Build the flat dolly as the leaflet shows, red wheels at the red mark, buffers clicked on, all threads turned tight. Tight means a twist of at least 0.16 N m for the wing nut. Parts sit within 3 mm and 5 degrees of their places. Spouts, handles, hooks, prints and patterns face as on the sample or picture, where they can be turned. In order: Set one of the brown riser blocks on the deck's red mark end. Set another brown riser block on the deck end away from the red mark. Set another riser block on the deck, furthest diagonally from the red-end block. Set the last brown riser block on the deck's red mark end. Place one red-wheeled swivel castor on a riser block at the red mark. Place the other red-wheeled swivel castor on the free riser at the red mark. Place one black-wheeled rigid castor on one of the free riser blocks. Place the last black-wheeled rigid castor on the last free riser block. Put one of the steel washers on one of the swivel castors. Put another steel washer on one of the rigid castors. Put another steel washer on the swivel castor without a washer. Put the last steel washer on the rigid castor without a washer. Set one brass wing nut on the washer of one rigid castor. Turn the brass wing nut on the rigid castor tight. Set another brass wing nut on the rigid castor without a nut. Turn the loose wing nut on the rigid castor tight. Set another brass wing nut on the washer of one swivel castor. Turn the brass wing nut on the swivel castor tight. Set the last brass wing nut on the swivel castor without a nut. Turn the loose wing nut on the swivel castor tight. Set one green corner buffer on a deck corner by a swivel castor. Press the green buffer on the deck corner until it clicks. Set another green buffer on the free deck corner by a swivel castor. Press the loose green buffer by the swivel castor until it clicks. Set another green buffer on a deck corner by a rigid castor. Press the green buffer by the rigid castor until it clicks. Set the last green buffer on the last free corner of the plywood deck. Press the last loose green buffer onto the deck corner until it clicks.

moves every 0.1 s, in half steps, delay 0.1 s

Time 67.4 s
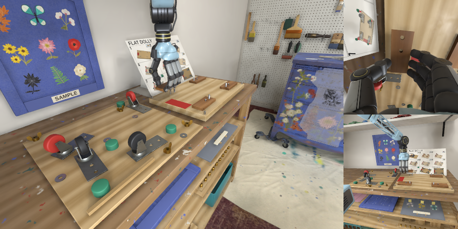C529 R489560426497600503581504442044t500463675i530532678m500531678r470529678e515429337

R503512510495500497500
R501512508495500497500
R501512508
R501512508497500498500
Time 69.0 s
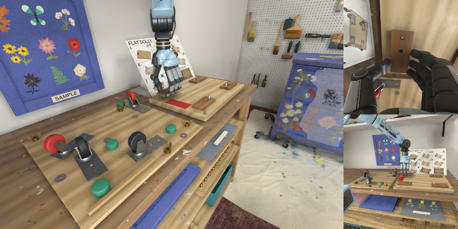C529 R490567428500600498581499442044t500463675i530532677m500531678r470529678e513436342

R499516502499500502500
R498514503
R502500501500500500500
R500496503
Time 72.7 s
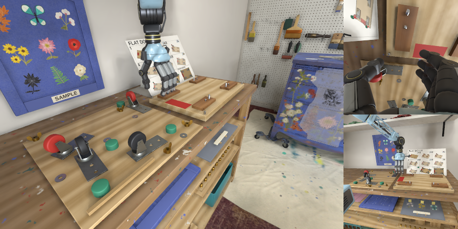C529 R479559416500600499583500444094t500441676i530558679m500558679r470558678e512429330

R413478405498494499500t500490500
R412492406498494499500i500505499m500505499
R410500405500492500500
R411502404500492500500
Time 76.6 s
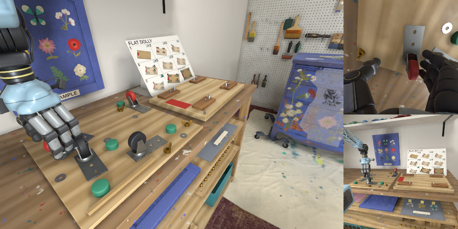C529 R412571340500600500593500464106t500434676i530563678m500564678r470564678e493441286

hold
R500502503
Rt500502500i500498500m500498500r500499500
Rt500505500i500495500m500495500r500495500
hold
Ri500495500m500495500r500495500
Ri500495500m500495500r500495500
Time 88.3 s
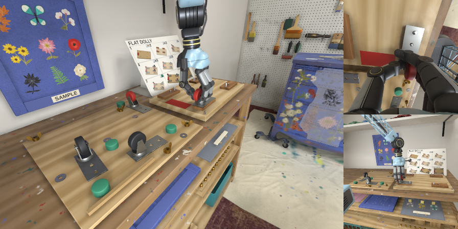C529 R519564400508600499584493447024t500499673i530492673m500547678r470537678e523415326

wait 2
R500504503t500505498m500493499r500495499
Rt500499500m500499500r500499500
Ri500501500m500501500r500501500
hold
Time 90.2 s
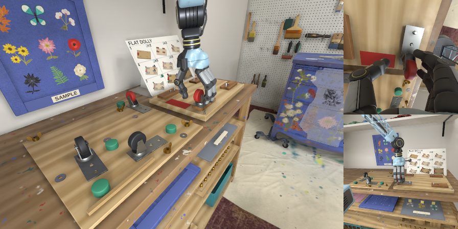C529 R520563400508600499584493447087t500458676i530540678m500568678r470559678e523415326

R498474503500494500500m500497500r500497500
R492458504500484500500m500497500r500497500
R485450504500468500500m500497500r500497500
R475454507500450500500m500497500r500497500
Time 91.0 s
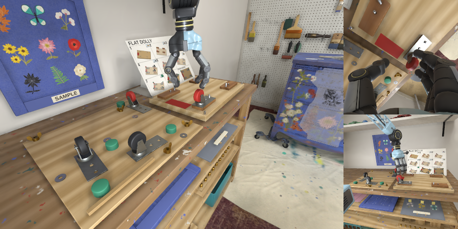C529 R512550402506600503600494501081t500457676i530540678m500562678r470553678e531406322

R456502513500414500500m500497500r500496500
R458502512499414502500m500497500r500497500
R459502513499414502500m500497500r500497500
R456504513499414502500m500497500r500497500
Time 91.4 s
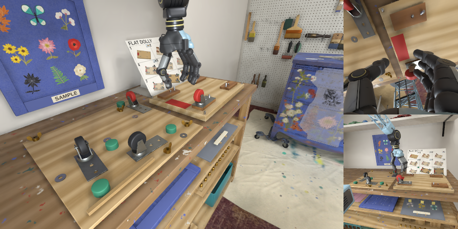C529 R503549404503600505580494559077t500457676i530540678m500558678r470549678e536405327

R458504512497414500500m500497500r500497500
R458502512497414500500m500496500r500497500
R458502512497414500500r500497500
R458502512500414500500m500496500r500496500
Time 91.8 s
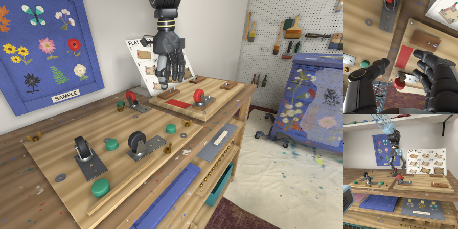C529 R494549406500600505531496595074t500457676i530540678m500555678r470546678e540405333

R459504513500414500500m500497500r500496500
R458504512498414499500m500497500r500496500
R459504513498414499500m500497500
R456504513498414499500m500497500
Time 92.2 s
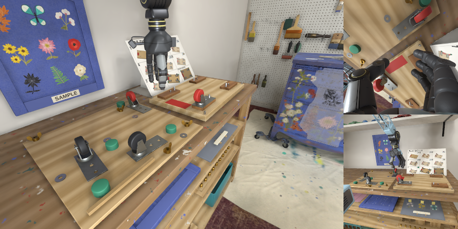C529 R485549408498600503469496595071t500457676i530540678m500551678r470542678e543407340

R458502512498414499500m500496500
R456502513498414499500
R458504512498414499500m500496500
R458502512501414498500
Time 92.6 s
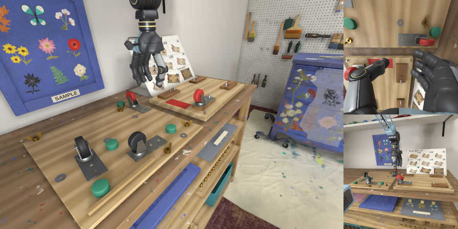C529 R476549410497600500419498559067t500457676i530540678m500548678r470541678e545411348

R458504512501414498500m500497500
R456504513501414498500m500497500
R458504512500414497500m500496500
R458504512501414498500
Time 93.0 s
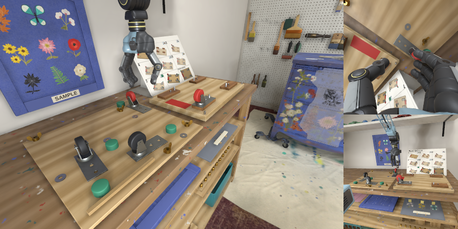C529 R467549412499600500400499500064t500457676i530540678m500544678r470541678e545417355

R456504511500414500500m500497500
R459508513500420500500
R463516511501426498500
R470524508501440498500
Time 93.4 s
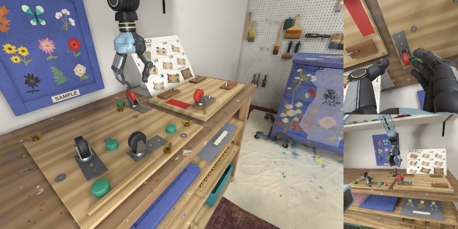C529 R458551414500600499421499439061t500457676i530540678m500541678r470541678e544425364

R478530507502456501500
R487528505502474501500
R493520503500488500500
hold
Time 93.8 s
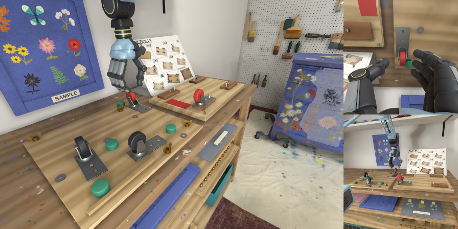C529 R455555415500600500437500423061t500457676i530540678m500541678r470541678e543429367

R500506503
hold
hold
hold
hold
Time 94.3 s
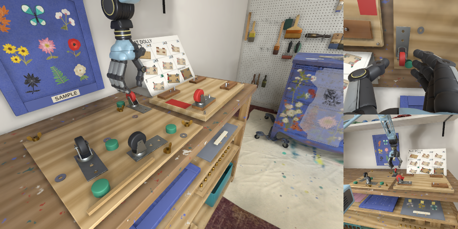C529 R454556414500600500437500422061t500457676i530540678m500541678r470541678e542430367

hold
R499504502
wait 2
R499502502
hold
R499504502t500502500i500498500m500498500r500498500
R498516499t500505500i500495500m500495500r500495500
R495530497500498500500m500495500
R497546498t500505500i500495500m500495500r500495500
R499554502t500505500i500495500m500494500r500495500
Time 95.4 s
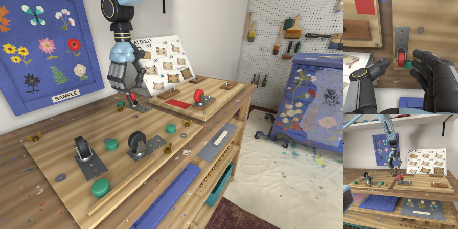C529 R454558414500600500437500422054t500460676i530537678m500538678r470538678e541431367

R500554503t500505500i500495500m500494500r500495500
R499546502t500505500i500495500m500494500r500495500
R499534502t500506500i500495500m500494500r500495500
R500524503t500506500i500495500m500494500r500495500
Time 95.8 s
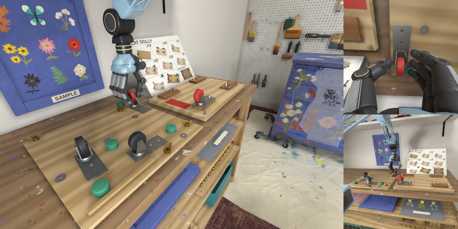C529 R453568414500600500437500422043t500465676i530532678m500531678r470532678e539436370

R502514504t500505500i500495500m500494500r500495500
R502510504500500500500t500505500i500495500m500494500
R502510504t500505500i500495500m500494500r500496501
Rt500502500i500495500m500494500r500496501
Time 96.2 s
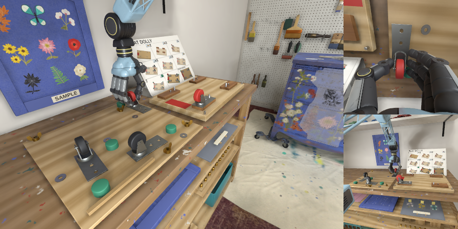C529 R453570413499600500438499422030t500471676i530526678m500525678r470528678e539437370

Rt500499500i500495500m500499500r500496501
Rt500499500i500495500r500495500
Ri500495500r500495500
Ri500495500r500495500
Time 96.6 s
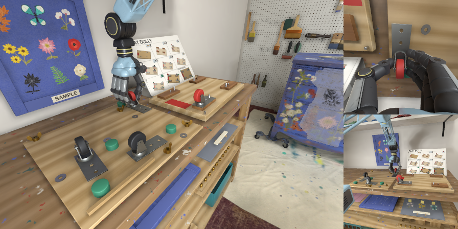C529 R453570413498600500438499422028t500471676i530520678m500523679r470525678e539437370

Ri500495500r500496501
Ri500495500r500496501
Ri500495500r500496501
Ri500495500r500496501
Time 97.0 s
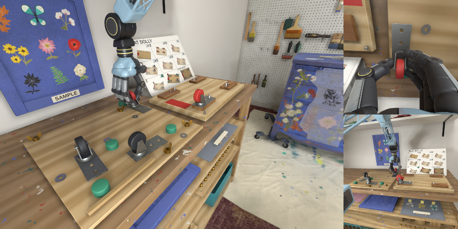C529 R453570414498600500438499422028t500471676i530515678m500523679r470519678e539437370

Ri500495500r500496501
Ri500495499r500495500
Ri500496500r500498500
Rt500509497i500497498m500495498r500498499
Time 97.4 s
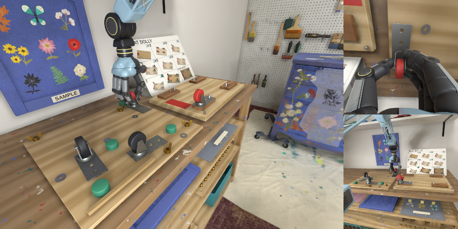C529 R453570413498600500438499422028t500471676i530509678m500523679r470515678e539437370

Rt500517494i500494497m500491497r500495498
Rt500523491i500492495m500488496r500491496
Rm500488496
Rt500519493i500496498m500486496r500490497
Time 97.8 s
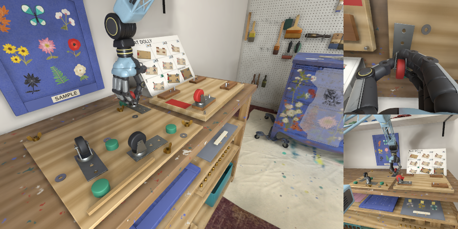C529 R453571414499600500438499422024t500475675i530503675m500522678r470515677e539437370

hold
R503504502
R503498502m500485495
R502494504500502497500
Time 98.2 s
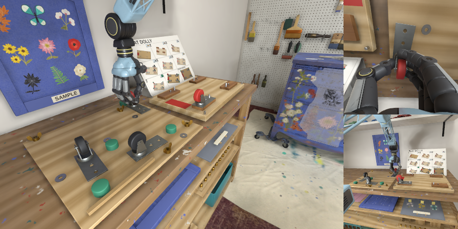C529 R453570414499600500438499422024t500476675i530499673m500523678r470515677e539437370

R500490503501504498500
R502482504500514500500
R508470503500530500500
R513454506499548502500
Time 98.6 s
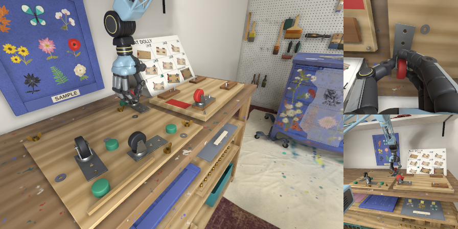C529 R454568414499600500434500425024t500477675i530499673m500524679r470515678e539435369

R515442506499564502500
R520442509497576500500
R522454510497582500500t500516494m500483495r500489496
R522470510499586502500
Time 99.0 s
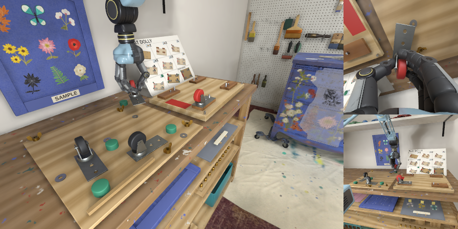C529 R457557415499600500409499459024t500477675i530499673m500524679r470515678e540427363

R523486509499586502500
R520494509500586500500
R522500510500586500500
R522502510500586500500
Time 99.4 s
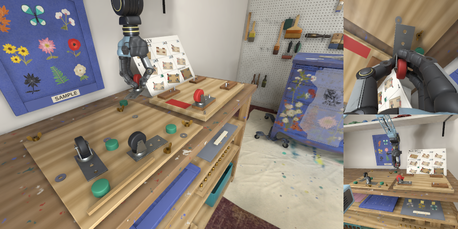C529 R462553416498600501402498520024t500476675i530499673m500523679r470515678e538423357

R523502509502586501500
R520502509502586501500
R520500509502586501500
R522502510502588501500
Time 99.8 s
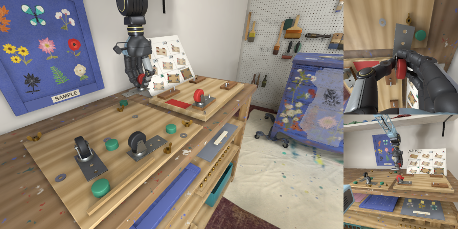C529 R466553418499600503432497573024t500476675i530499673m500523679r470515678e535421352

R522502510502588501500
R520502509502586501500m500483493
R520502509500586500500
R522502510500586500500
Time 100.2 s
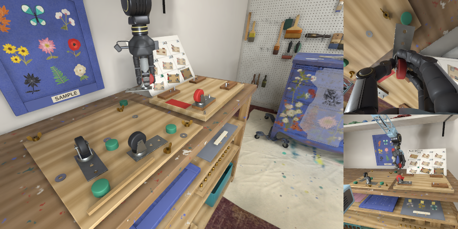C529 R471553420501600504489496599024t500476675i530499673m500523679r470515678e530421346

R522502510500586500500
R522502510503586500500
R520502509501588498500
R520502509501588498500
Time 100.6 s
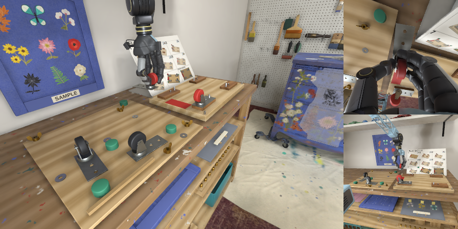C529 R475553422503600503549495587024t500476675i530499673m500523679r470515678e525422342

R522502510501586498500
R522502510500586500500
R522502510500586500500
R521502512501588498500
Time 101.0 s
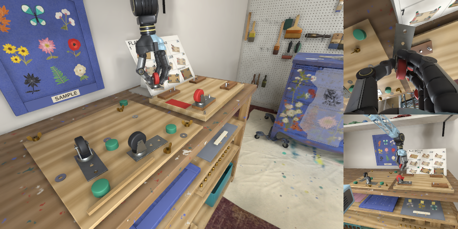C529 R480553423505600501591495541024t500476675i530499673m500523679r470515678e520425339

R521502512500586497500
R519502511498582499500
R521504512500576500500
R516508509500564500500
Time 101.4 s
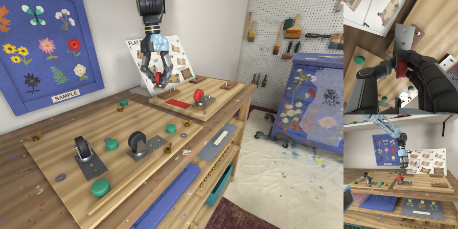C529 R484553425506600497598494481024t500476675i530499673m500523679r470515678e516430338

R511514505500548500500
R507518505498530499500
R503514502500514497500
R500508503501504498500
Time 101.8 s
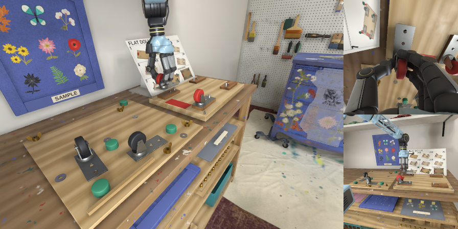C529 R487555426504600494585493447024t500476675i530499673m500523679r470515678e513432339

Rt500515495m500482493
hold
hold
hold
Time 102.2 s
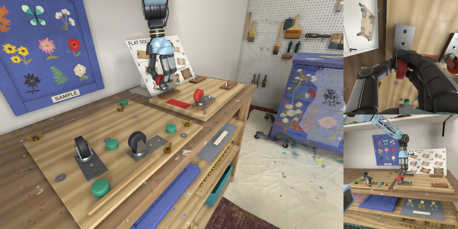C529 R487556426505600495584493445024t500476675i530499673m500523678r470515678e513433338

R500502503
R500506503
R502510501503500500500
R502510501504498498500
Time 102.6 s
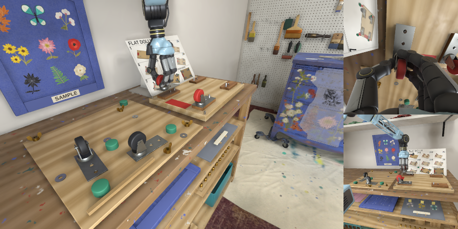C529 R487557426505600495584493445024t500476675i530499673m500523678r470514678e513433338

R500508500504498498500
R502510501504498498500
R502510501
R502508501
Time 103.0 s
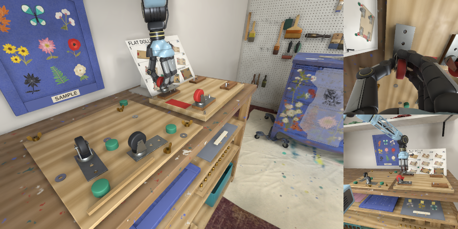C529 R487558425506600498584494446024t500476675i530499673m500523678r470514678e512433337

R500508503
R500508503
R498508503
R499510502
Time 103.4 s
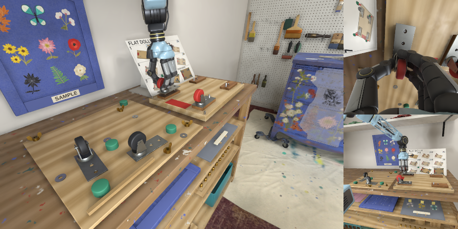C529 R487559425506600498584494446024t500476675i530499673m500523678r470514678e512434337

R500514503
R500516503
R500514503
R499514502
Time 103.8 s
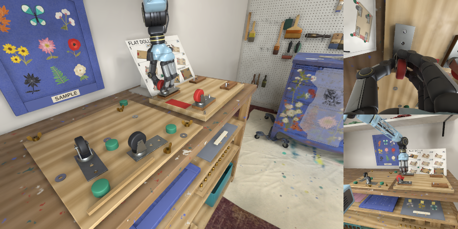C529 R487562425506600498584494446024t500476675i530499673m500523678r470514678e511435338

R499512502
R500510503
hold
R499506502
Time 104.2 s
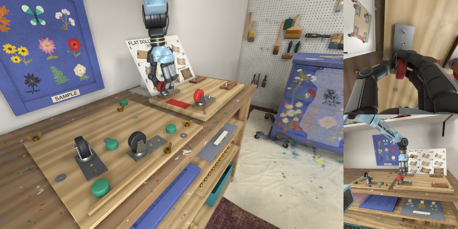C529 R488563425506600498584494446024t500476675i530499673m500523678r470514678e511436338

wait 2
R502502501500500500500
hold
R500502503
R500502503
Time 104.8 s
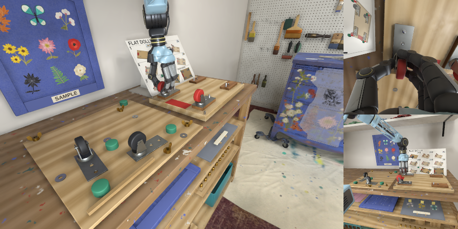C529 R488563425506600498584494447024t500476675i530499673m500523678r470514678e511435338

Rt500514495m500484494r500491496
Rt500506498m500493497r500496498
Rt500499500m500501500r500501500
Ri500501500
Rr500501500
Rt500499500i500502500m500501500r500501500
Rt500498500i500503500m500502500r500502500
Rt500494500i500509502m500506500r500506500
Rt500489500i500519503m500508499r500513500
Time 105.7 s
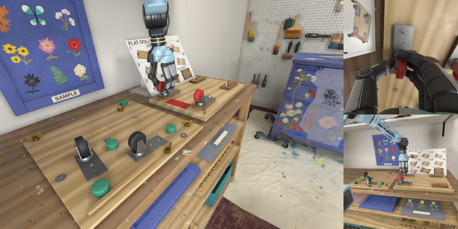C529 R488563425506600498584494446029t500473676i530501673m500525679r470517678e511435338

Rt500488500i500525504m500510499r500515500
Rt500488500i500526503m500510500r500515500
Rt500488500i500524502m500511500r500514500
Rt500492500m500507500
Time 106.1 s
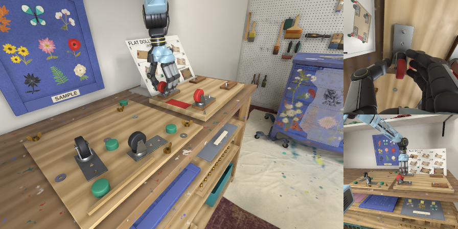C529 R488563425506600498584494446053t500460676i530528677m500536678r470533678e511435338

Rt500496500m500503500
Rt500499500i500504500
R498502503t500502500m500499500
R498500503
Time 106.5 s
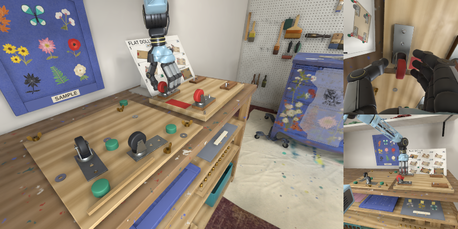C529 R488563425506600498584494446063t500455676i530539678m500541678r470540678e511435338

R498486503
R499468502
R497452493
R497448483
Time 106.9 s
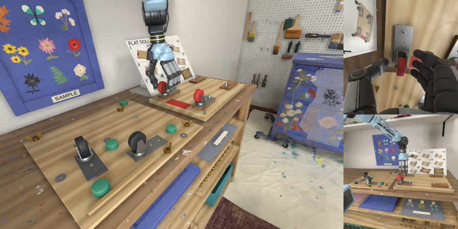C529 R487558425506600498584494446061t500456676i530540678m500541678r470540678e512432336

R494456459500502500500
R489470432499506502500
R484484401499508502500
R483496381499510502500
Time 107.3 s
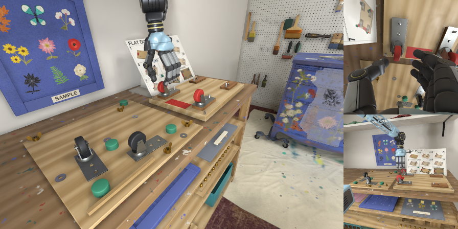C529 R486550414504600498583495444061t500457676i530540678m500541678r470540678e514423325

R482502365499510502500
R480504361500510503500
R481504360500508503500
R481504360499510502500
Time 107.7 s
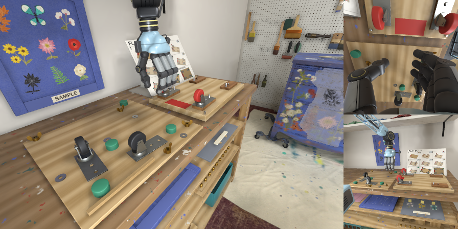C529 R482549390503600499579497439061t500457676i530540678m500541678r470540678e517414309

R480504361499510502500
R479504363499510502500
R482508368499508502500
R484516379499508502500
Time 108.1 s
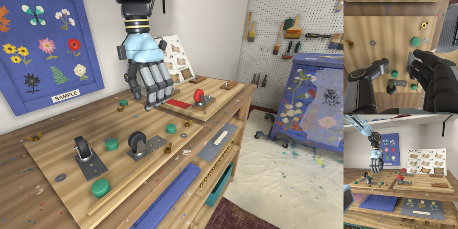C529 R478549360500600500575500433061t500457676i530540678m500541678r470540678e523406290

R486526405499506502500e502506389
R488532433498506499500e485522396
R494528464498504499500e485522421
R498520486e492514445
